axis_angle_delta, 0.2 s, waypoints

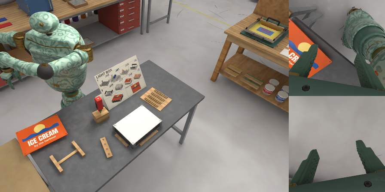R 319 -462 106, -2 0 -100, 100 -3 -2, 66. L 327 -143 311, -1 0 -100, -100 1 1, 66. Base. Camera 1082 887 1305, -67 -14 -73, -26 96 5

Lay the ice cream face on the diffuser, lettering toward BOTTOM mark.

right position: 0.0 0.1 0.0
left position: 0.0 0.1 0.0
base: 0.0 0.0 0.0
